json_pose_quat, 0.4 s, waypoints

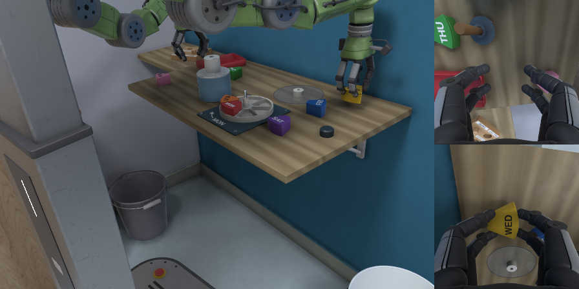R 636 -301 57, 0 0 -100, -100 5 0, 32, tips 19 -24 146, 18 23 146, -18 23 145, -18 -24 146. L 551 280 99, -1 1 -100, -94 35 1, 53, tips 19 34 147, 18 -34 147, -18 -35 147, -18 35 147. Base. Camera -315 -739 463, 59 64 -49, 70 -71 -9
{"right": {"position": [0.636, -0.301, 0.057], "rotation": [0.001, -0.691, 0.723, 0.001], "gripper": 0.032, "thumb": [0.019, -0.024, 0.146], "index": [0.018, 0.023, 0.146], "middle": [-0.018, 0.023, 0.145], "ring": [-0.018, -0.024, 0.146]}, "left": {"position": [0.551, 0.280, 0.099], "rotation": [0.002, 0.571, -0.821, -0.004], "gripper": 0.053, "thumb": [0.019, 0.034, 0.147], "index": [0.018, -0.034, 0.147], "middle": [-0.018, -0.035, 0.147], "ring": [-0.018, 0.035, 0.147]}, "base": [0.000, 0.000, 0.000]}

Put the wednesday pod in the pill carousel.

{"right": {"position": [0.600, -0.241, 0.098], "rotation": [0.008, -0.574, 0.819, -0.012], "gripper": 0.017, "thumb": [0.019, -0.017, 0.144], "index": [0.018, 0.011, 0.143], "middle": [-0.018, 0.012, 0.143], "ring": [-0.018, -0.012, 0.143]}}
